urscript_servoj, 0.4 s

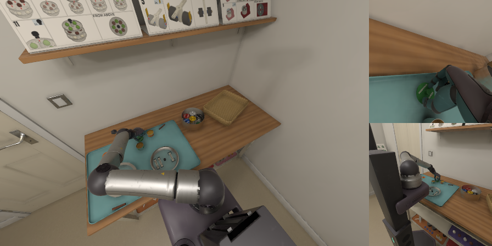R joints -58 87 -60 73 45 33 51, 649 176 888, 0 0 -100, 77 -64 0, 14, tips 15 26 125, 15 66 125, 6 43 74, -10 40 66, -21 40 59. Torso joints 824. Base. Camera 11 119 1705, 56 -31 -77, -48 -88 0
servoj([-1.0096, 1.5179, -1.0472, 1.2750, 0.7918, 0.5758, 0.8940])
rq_move(219)
set_thumb([0.015, 0.026, 0.125])
set_index([0.015, 0.066, 0.125])
set_middle([0.006, 0.043, 0.074])
set_ring([-0.010, 0.040, 0.066])
set_little([-0.021, 0.040, 0.059])
set_torso([0.824])
set_base([0.000, 0.000, 0.0000])

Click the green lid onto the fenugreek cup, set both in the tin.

servoj([-1.0062, 1.5255, -1.0472, 1.2653, 0.7901, 0.5788, 0.8998])
rq_move(243)
set_thumb([0.015, 0.033, 0.125])
set_index([0.015, 0.062, 0.125])
set_middle([0.006, 0.044, 0.074])
